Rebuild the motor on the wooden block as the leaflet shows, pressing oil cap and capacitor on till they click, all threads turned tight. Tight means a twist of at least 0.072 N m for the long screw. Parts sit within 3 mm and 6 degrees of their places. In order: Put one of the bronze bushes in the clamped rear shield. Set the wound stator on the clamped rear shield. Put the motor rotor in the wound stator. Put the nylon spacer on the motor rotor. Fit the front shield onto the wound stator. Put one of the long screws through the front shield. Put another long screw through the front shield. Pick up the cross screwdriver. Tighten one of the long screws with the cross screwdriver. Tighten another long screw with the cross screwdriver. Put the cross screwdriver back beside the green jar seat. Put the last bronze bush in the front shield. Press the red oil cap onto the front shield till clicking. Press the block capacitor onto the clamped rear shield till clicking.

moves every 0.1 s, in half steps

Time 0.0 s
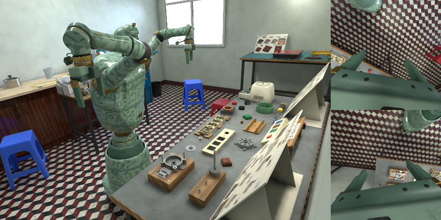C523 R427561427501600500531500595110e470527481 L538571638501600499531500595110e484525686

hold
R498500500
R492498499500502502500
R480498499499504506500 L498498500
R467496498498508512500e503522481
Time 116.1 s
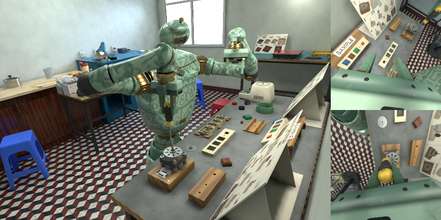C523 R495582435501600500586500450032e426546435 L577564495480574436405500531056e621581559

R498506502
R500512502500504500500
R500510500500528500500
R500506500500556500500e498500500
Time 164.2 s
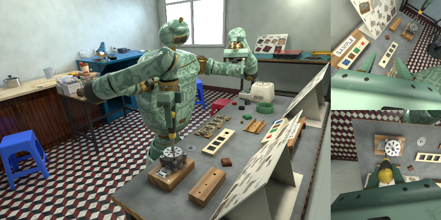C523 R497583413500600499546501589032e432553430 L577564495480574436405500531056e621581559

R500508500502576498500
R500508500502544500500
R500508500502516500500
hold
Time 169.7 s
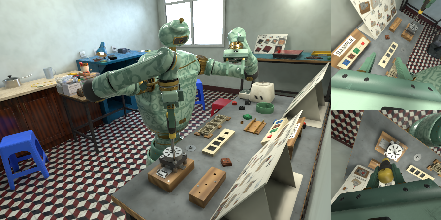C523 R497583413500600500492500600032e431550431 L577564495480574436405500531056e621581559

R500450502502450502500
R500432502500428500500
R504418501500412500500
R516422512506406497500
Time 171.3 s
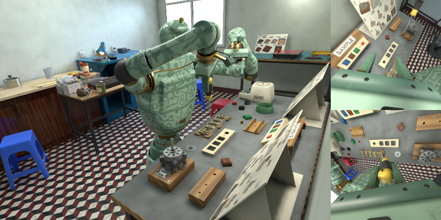C523 R537561443512590541460542419032e464538430 L577564495480574436405500531056e621581559

R569512559509416448500
R569514559508418444500
R569514559508420442500
R569514559506422439500
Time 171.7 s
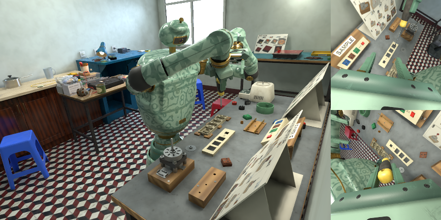C523 R552564455517582555531549418032e475544429 L577564495480574436405500531056e621581559

R567514557503424437500 L500502500
R558514552501426433500 L497510492
R551512545499430434500 L494518485
R537510533498442444500 L492520483
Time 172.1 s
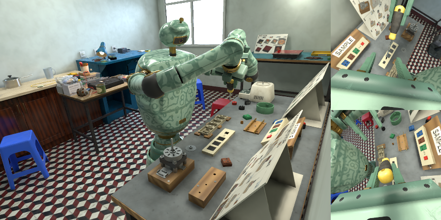C523 R563567465520574564580525446032e486552430 L577566494480574436405500531056e620583558

R525506523498456456500 L494516487
R512502512498474474500 L495508495
R503500506499492490500
hold
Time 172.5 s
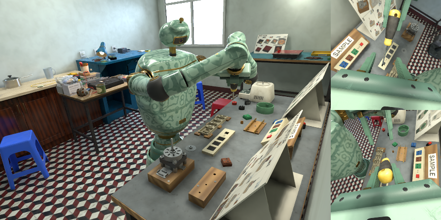C523 R568568469522569569595500470032e489555431 L576569492480574436405500531056e619585556

hold
hold
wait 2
L495510491502500500500
L493522479506500499500
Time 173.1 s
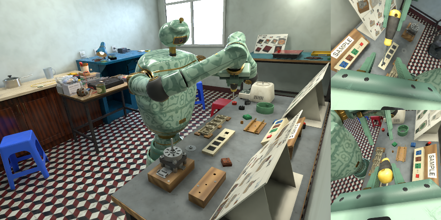C523 R568568469522570568595500469032e489555431 L575569491480575437405500531056e619586556

L490532471e480526473
L488536469504500499500
L488538469
L488536471
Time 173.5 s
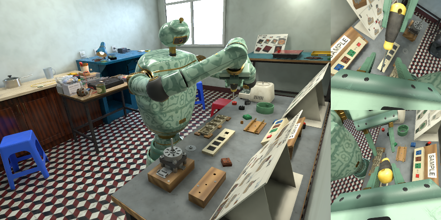C523 R568568469522570568595500469032e489555431 L573577484480577439405499531056e615592551

L491530479
L492522485
L495510493
hold
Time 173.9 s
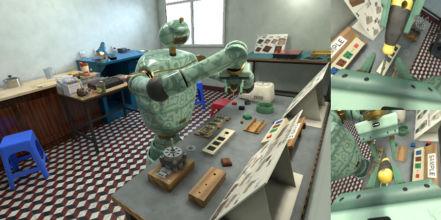C523 R568568469522570568595500469032e489555431 L572582480480577439405499531056e611597548

hold
L500498502500500500460
L500498502500500500460
L500498500500500500460
L498500500498500500474
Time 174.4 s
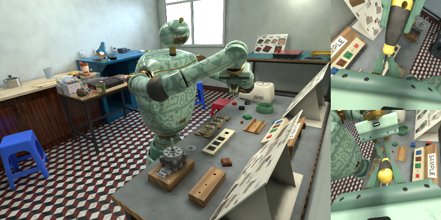C523 R568568469522570568595500469032e489555431 L572582480480577439405499531016e611597548

hold
hold
L498498502
hold
hold
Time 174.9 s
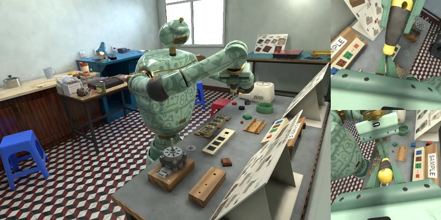C523 R568568469522570568595500470032e489555431 L572582480480577439405499531005e611597549

R500498500500500500524
hold
hold
hold
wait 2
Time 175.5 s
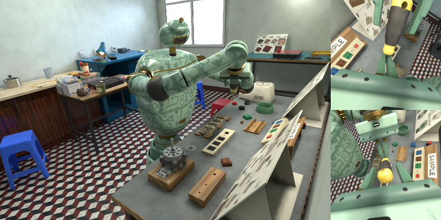C523 R568568469522570568595500470056e489555431 L572582481480577439405499531005e611597549

R495488491
R488470471
R477456453496500501500
R463456439490500503500
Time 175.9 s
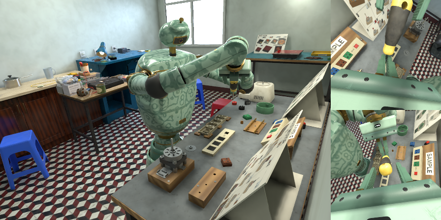C523 R566563463522570568595500469056e487551431 L572582480480576439405499531005e611597549

R446486445479500507500 L511502507502492500500
R427538466465500511500 L529512516506478499500
R415576482454498515500 L551522529510460499500e528482543
R411588486452498515500 L569528543514446498500e536472558
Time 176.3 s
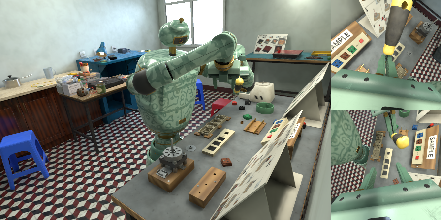C523 R552568455516585550595499470056e475547429 L578585483490579440401499515005e615596554

R411586486452500517500 L582534551518438499500e540460569
R411584486450500517500 L584536555518434501500e538454571
R417578487454500515500 L584536555519432503500e532454568
R426568488460498514500 L582536555517432506500e523458563
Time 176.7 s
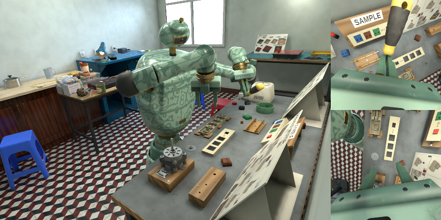C523 R534587452506598518595499469056e461547427 L596593494515586451405498468005e622587568

R442550490469498510500 L583536557517432508500e518462560
R461534495479500509500 L581536557515432508500e514466555
R477520497487500506500 L578536556514432510500e509472549
R490508499 L576536556512432512500e505478548
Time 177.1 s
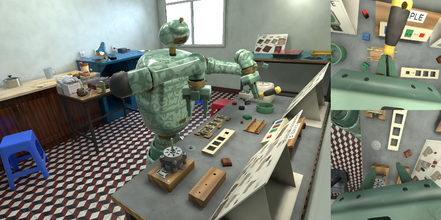C523 R525595450500600501595500470056e457547427 L613601506528592473433498426005e625581580

L577536558510432513500e502484546
L575536558508432513500e502488542
Re500494502 L575536556506432515500e499492538
L572534555504432516500e497496535
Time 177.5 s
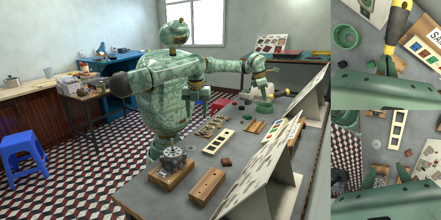C523 R524595450500600500595500470056e457547427 L627608517527596491472498404005e626578590

L572534553502432516500
L570536553500432514500
L572536551498432514500
L572534551496432515500
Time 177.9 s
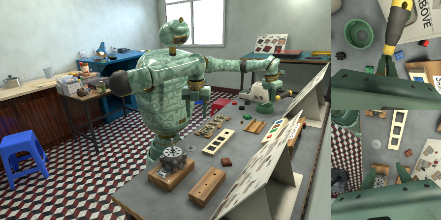C523 R524595450500600500595500470056e457546427 L645617529514599503529499404005e625578596

L570536551492432513500
L569538549491432511500
L560548540491442509500
L542562526493460507500
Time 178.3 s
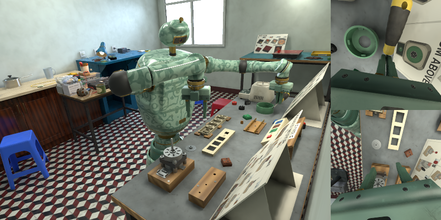C523 R524595450500600500595500470056e457546427 L660626538502600501570500429005e624580600

L525564517496478503500
L509550507
L500528500
L496510499500500500500
